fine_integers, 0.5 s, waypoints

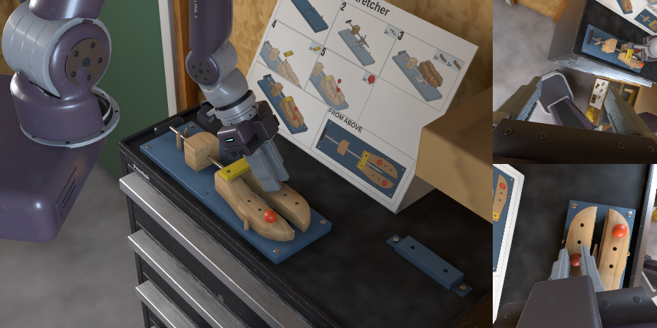R 255 -435 63, -17 -48 -86, -94 33 0, 18. L 337 12 323, 11 -42 -90, -54 -79 30, 94. Base. Camera -737 -585 917, 76 15 -63, 19 -98 -1
25477,-43489,6253,15428,-21823,4185,1843,33666,1160,32310,26345,-7385,3111,9400,0,0,0

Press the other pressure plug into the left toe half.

25435,-43490,6303,15417,-21817,4200,3343,33606,1227,32341,26332,-7386,3136,9400,0,-2,2
